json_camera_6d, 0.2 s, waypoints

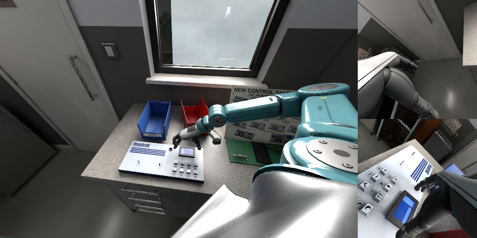R 40 136 589, 0 75 66, -99 -9 10, 96, tips 15 -12 123, 24 106 124, 6 106 125. L -485 141 162, 0 75 66, 60 53 -60, 96, tips 15 12 123, 21 -106 124, 4 -106 125. Base. Head -37 41. Camera 565, 0 -75 -66
{"right": {"position": [0.040, 0.136, 0.589], "rotation": [-0.128, 0.651, -0.748, -0.992, -0.086, 0.095], "gripper": 0.096, "thumb": [0.015, -0.012, 0.123], "index": [0.024, 0.106, 0.124], "middle": [0.006, 0.106, 0.125]}, "left": {"position": [-0.485, 0.141, 0.162], "rotation": [0.800, -0.395, 0.451, 0.600, 0.526, -0.602], "gripper": 0.096, "thumb": [0.015, 0.012, 0.123], "index": [0.021, -0.106, 0.124], "middle": [0.004, -0.106, 0.125]}, "base": [0.000, 0.000, 0.000], "head": [-0.643, 0.719]}

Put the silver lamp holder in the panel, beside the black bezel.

{"right": {"position": [0.088, 0.124, 0.585], "rotation": [-0.243, 0.637, -0.732, -0.970, -0.161, 0.181], "gripper": 0.068, "thumb": [0.015, 0.007, 0.124], "index": [0.024, 0.087, 0.126], "middle": [0.006, 0.089, 0.125]}, "left": {"position": [-0.485, 0.141, 0.162], "rotation": [0.800, -0.395, 0.452, 0.600, 0.526, -0.602], "gripper": 0.096, "thumb": [0.015, 0.012, 0.123], "index": [0.021, -0.106, 0.124], "middle": [0.004, -0.106, 0.125]}, "base": [0.000, 0.000, 0.000], "head": [-0.635, 0.717]}
